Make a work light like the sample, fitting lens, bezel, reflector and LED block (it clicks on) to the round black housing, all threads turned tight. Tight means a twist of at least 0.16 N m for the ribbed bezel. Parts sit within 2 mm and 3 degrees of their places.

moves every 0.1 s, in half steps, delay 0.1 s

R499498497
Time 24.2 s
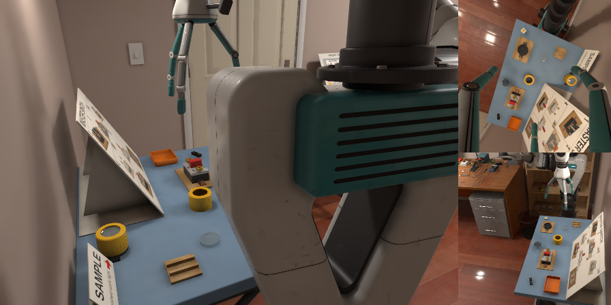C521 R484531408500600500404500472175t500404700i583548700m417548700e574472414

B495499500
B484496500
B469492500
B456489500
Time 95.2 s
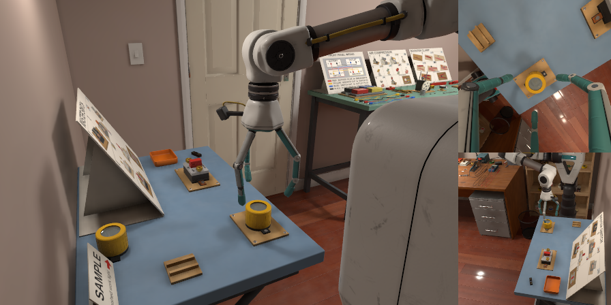C521 R517576399499600500565501576109t500439700i553530699m447530700e607484385

R506408465
R504430473
R501458483
R500478491
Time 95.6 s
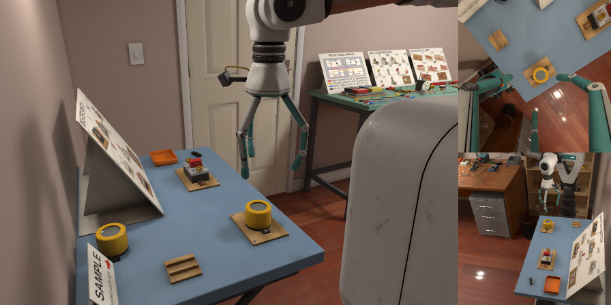C521 R518561394499600500564501576109t500439700i553531699m447530700e609477381

hold
hold
hold
hold
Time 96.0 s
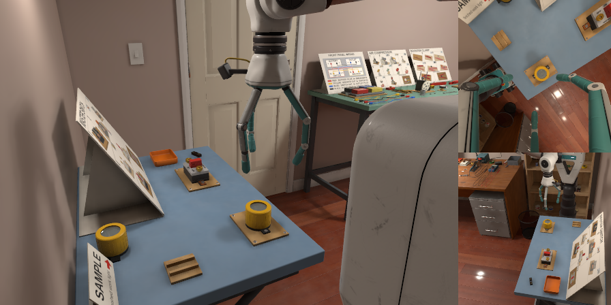C521 R518559393500600500565501576109t500439700i553531699m447530700e609477381

hold
hold
hold
hold
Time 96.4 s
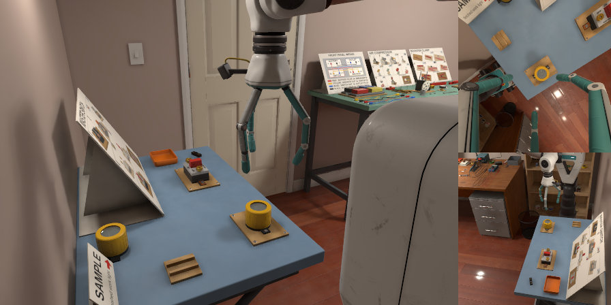C521 R518559393500600499565501576109t500439700i553531699m447530700e608477381

hold
hold
hold
hold
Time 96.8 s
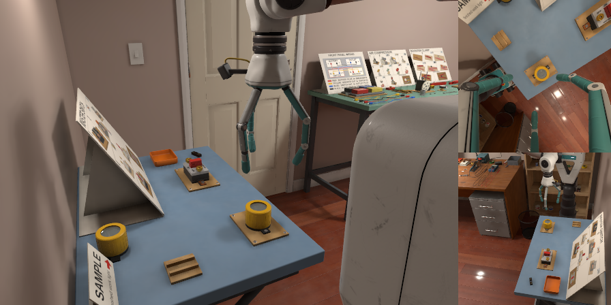C521 R518559393500600499565501576109t500439700i553531699m447530700e608477381

done
